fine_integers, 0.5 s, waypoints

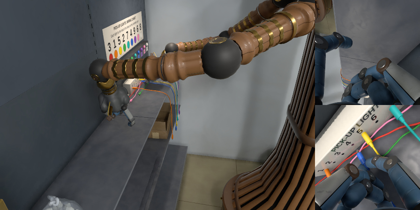R 856 -205 1025, 62 0 -78, -78 -5 -62, 0, tips 0 27 137, 8 0 176, 0 -24 93, -13 0 179. L 795 375 1104, 0 -39 -92, 52 78 -34, 0, tips 0 -29 137, 54 0 178, 0 21 87, -55 0 179. Base. Camera 399 1190 1641, 24 -84 -48, -97 -24 -5
85617,-20515,102538,-18817,17933,-6530,0,0,2718,13671,783,26,17648,1,-2413,9282,-1258,16,17934,79479,37532,110430,8032,28631,-5882,0,0,-2854,13654,5395,16,17837,38,2126,8716,-5474,-14,17885,0,0,0

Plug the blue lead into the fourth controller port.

85623,-20512,102542,-18816,17933,-6530,0,0,3343,12433,-561,17,16769,1,-2306,10422,-30,-3,17259,79496,37519,110421,8053,28626,-5856,0,0,-3282,12796,5434,16,17845,37,2105,9106,-5514,-13,17893,5,-2,1
